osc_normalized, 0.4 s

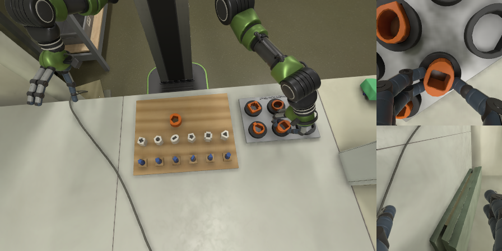R 460 -316 255, 82 -21 -53, 51 -13 85, 126, tips 0 -75 146, 12 74 147, -12 74 147. L 543 446 49, -3 -4 -100, 73 69 -5, 35, tips 0 26 145, 12 -27 146, -12 -26 146. Base. Camera 771 99 742, -36 -3 -93, 7 100 -6

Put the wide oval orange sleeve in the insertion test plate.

[0.000, 0.000, 0.000, 0.000, 0.000, 0.000, -1.00, 0.000, 0.000, 0.000, 0.000, 0.000, 0.000, 0.000, 0.000, 0.000, -0.003, 0.000, -0.007, 0.000, 0.000, 0.000, 0.68, 0.000, 0.069, 0.023, 0.000, -0.061, 0.018, 0.000, -0.054, 0.017, 0.000, 0.000, 0.000]
